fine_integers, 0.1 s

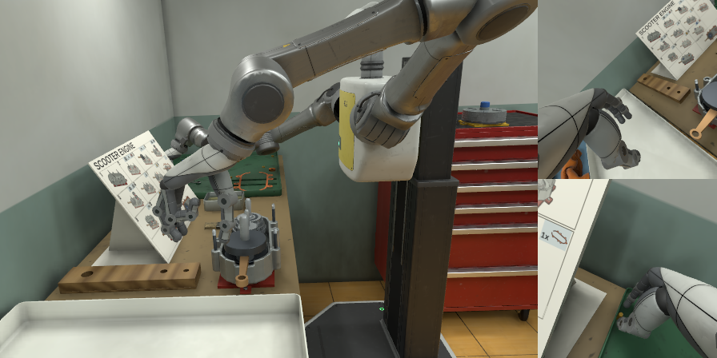R 750 -167 827, 0 26 -97, 100 0 0, 10, tips 15 32 135, 16 69 136, 7 47 80, -10 43 71. L 459 599 1002, 0 1 -100, -97 25 0, 58, tips 13 -14 134, 26 -88 135, 7 -88 135, -11 -44 71. Base. Camera 347 1118 1243, 1 -96 -30, -100 0 -4
74996,-16664,82719,-20862,-20773,-2696,1033,1541,3163,13452,1647,6898,13562,683,4733,8049,-1050,4336,7135,45872,59924,100230,-19181,24861,83,5826,1256,-1362,13360,2610,-8787,13547,728,-8829,13528,-1057,-4370,7118,0,0,0

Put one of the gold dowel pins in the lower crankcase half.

75030,-16499,81329,-20992,-20619,-2723,1053,1554,3197,13464,1587,6922,13573,675,4740,8090,-1072,4335,7220,45872,59900,100246,-19178,24863,82,5871,1266,-1326,13337,2608,-8805,13548,727,-8889,13533,-1055,-4370,7128,-9,1,-3
